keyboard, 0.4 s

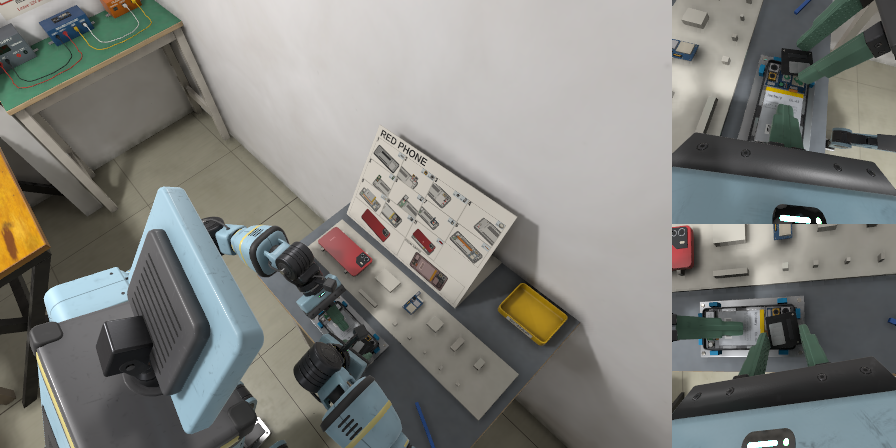R -56 969 282, 33 86 39, 77 -1 -63, 42. L -95 989 353, 48 69 -54, -76 1 -66, 0. Base. Camera 1025, -9 83 55, 99 11 0

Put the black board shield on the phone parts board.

R> d80 r6 w29 i1 e5 l2 x2
